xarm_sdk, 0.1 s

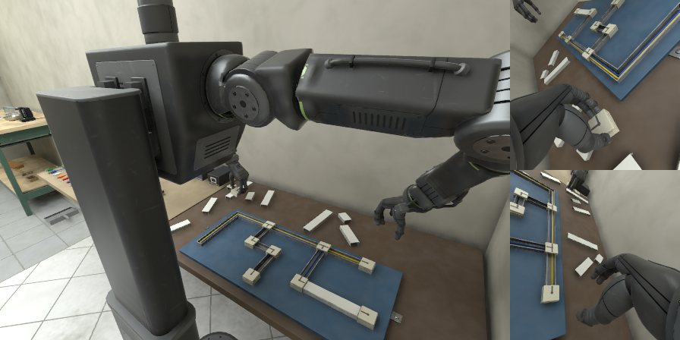R 359 -397 140, 0 0 -100, 64 77 0, 50, tips 13 8 104, 20 71 105, 5 71 106, -8 34 56, -18 33 50. L 422 185 57, 2 17 -99, 11 98 17, 31, tips 13 -16 104, 20 -59 105, 5 -60 105, -8 -35 47, -18 -35 43. Base. Camera -282 -465 580, 72 56 -42, 60 -80 -5
right.set_servo_cartesian([358.7, -396.7, 139.9, -180.0, -0.1, 140.2])
right.set_gripper_position(529)
right.move_thumb(12.8, 8.1, 104.5)
right.move_index(19.9, 70.8, 105.3)
right.move_middle(5.1, 70.9, 105.6)
right.move_ring(-8.4, 33.8, 55.7)
right.move_little(-18.4, 33.2, 49.7)
left.set_servo_cartesian([422.2, 184.9, 56.8, 170.1, 0.0, 173.7])
left.set_gripper_position(323)
left.move_thumb(12.8, -16.3, 104.1)
left.move_index(20.0, -59.5, 105.0)
left.move_middle(5.1, -59.8, 104.9)
left.move_ring(-8.2, -35.5, 47.5)
left.move_little(-18.3, -34.9, 43.0)
base.move(0.0, 0.0, 0.0)

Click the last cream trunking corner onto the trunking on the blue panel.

right.set_servo_cartesian([358.6, -396.4, 140.0, -180.0, 0.0, 140.2])
right.set_gripper_position(527)
right.move_thumb(12.9, 8.2, 104.5)
right.move_index(20.1, 71.2, 105.1)
right.move_middle(5.0, 71.6, 105.6)
right.move_ring(-8.4, 33.7, 55.7)
right.move_little(-18.2, 33.2, 49.8)
left.set_servo_cartesian([401.6, 165.4, 55.2, 171.5, 0.3, 153.7])
left.set_gripper_position(170)
left.move_thumb(14.7, -38.3, 98.2)
left.move_index(19.0, -49.2, 102.5)
left.move_middle(4.4, -49.0, 100.9)
left.move_ring(-8.3, -35.2, 47.6)
left.move_little(-18.1, -35.0, 43.0)
base.move(-0.1, 0.0, 0.0)
